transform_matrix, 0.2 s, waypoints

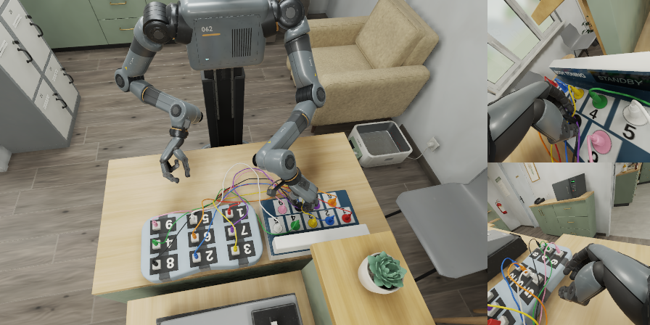R 482 -222 144, 69 32 -65, 30 -94 -15, 24, tips 17 27 124, 25 67 124, 6 67 125, -13 40 67. L 636 172 99, -1 1 -100, -52 -85 0, 23, tips 17 -27 123, 25 -67 124, 6 -67 125, -13 -41 67. Base. Camera 967 -110 945, -53 12 -84, 18 98 3
right matrix: 0.664 0.295 0.687 0.482 0.086 -0.943 0.322 -0.222 0.742 -0.155 -0.652 0.144; gripper: 0.024; thumb: 0.017 0.027 0.124; index: 0.025 0.067 0.124; middle: 0.006 0.067 0.125; ring: -0.013 0.040 0.067
left matrix: 0.854 -0.520 -0.007 0.636 -0.520 -0.854 0.006 0.172 -0.009 -0.001 -1.000 0.099; gripper: 0.023; thumb: 0.017 -0.027 0.123; index: 0.025 -0.067 0.124; middle: 0.006 -0.067 0.125; ring: -0.013 -0.041 0.067
base: 0.000 0.000 0.000

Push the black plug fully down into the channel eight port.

right matrix: 0.664 0.297 0.687 0.482 0.091 -0.943 0.319 -0.222 0.742 -0.149 -0.653 0.143; gripper: 0.023
left matrix: 0.853 -0.522 -0.010 0.635 -0.522 -0.853 0.002 0.173 -0.009 0.004 -1.000 0.095; gripper: 0.012; thumb: 0.017 -0.033 0.124; index: 0.025 -0.062 0.125; middle: 0.006 -0.058 0.125
base: 0.000 0.000 -0.001
